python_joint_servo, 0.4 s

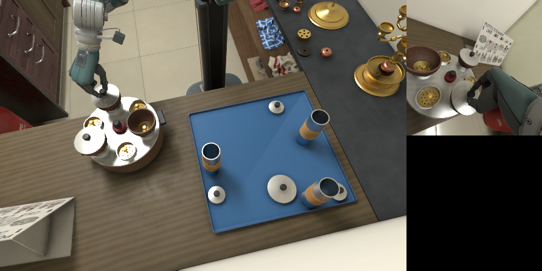R joints 126 129 -100 128 -124 89 -138, 275 -533 190, 5 -1 -100, 66 -75 4, 7, tips 15 29 124, 16 56 126, 6 45 62, -10 43 56, -22 42 51. Torso joints 651. Base. Camera 825 -373 811, -41 12 -90, 37 93 -5
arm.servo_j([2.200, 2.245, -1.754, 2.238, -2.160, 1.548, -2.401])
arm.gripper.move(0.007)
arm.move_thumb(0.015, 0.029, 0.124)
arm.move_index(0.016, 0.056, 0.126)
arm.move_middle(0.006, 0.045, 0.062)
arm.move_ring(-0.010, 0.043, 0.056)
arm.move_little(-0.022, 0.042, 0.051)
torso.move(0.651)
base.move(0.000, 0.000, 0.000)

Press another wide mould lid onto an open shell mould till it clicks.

arm.servo_j([2.187, 2.267, -1.804, 2.234, -2.188, 1.506, -2.396])
arm.gripper.move(0.000)
arm.move_thumb(0.018, 0.057, 0.114)
arm.move_index(0.022, 0.028, 0.112)
arm.move_ring(-0.011, 0.042, 0.056)
torso.move(0.650)
